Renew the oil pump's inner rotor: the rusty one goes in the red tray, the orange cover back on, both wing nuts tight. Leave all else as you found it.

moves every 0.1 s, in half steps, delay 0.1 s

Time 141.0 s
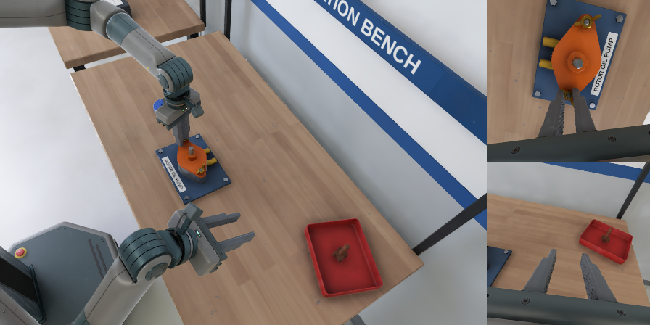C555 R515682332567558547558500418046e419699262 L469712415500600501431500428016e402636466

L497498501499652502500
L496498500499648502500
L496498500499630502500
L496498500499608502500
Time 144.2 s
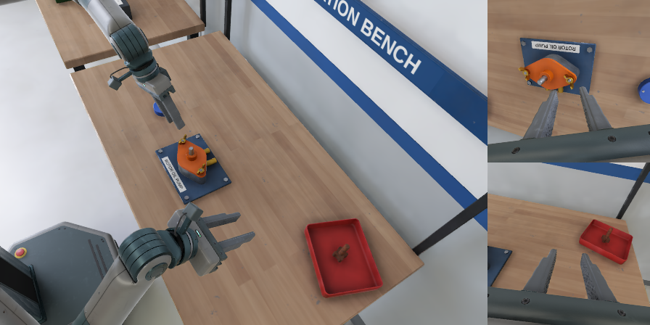C555 R515682332567558547558500418046e419699261 L465694418538592488438534571042e386626488

L458466520485500456500
L461468518487500461500
L470474513490502469500
L478482510494502480500
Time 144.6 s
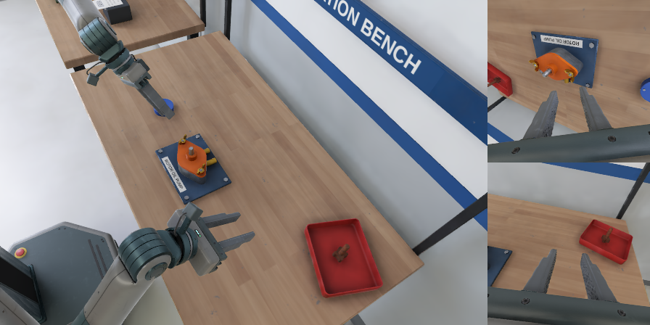C555 R515682332567558547558500418046e419699261 L459689421558579482449553567042e368632499

L487490505497500488500
hold
hold
hold
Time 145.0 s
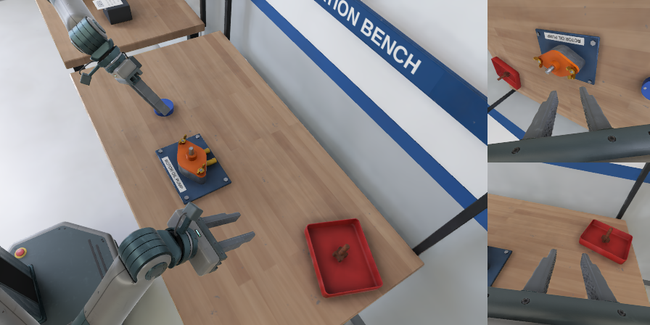C555 R515682332567558547558500418046e419699261 L457687422564574480453558566042e361635502

hold
hold
hold
L498500499
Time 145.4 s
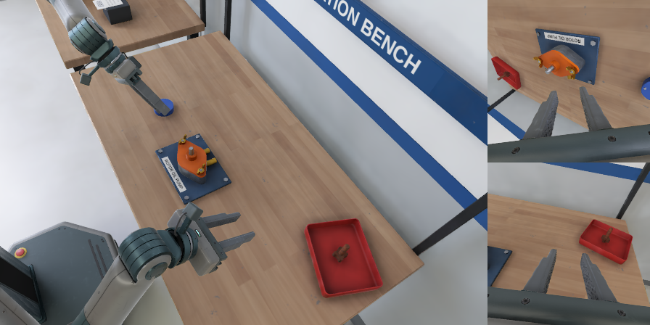C555 R515682332567558547558500418046e419699261 L457687422564574480453558566042e361635502

hold
hold
hold
hold
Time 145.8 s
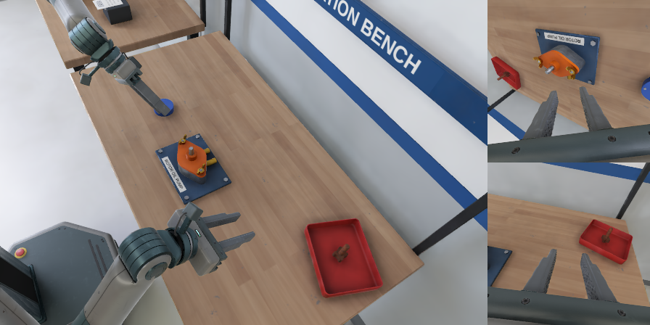C555 R515682332567558547558500418046e419699261 L457687422564574480453558566042e361636502

done
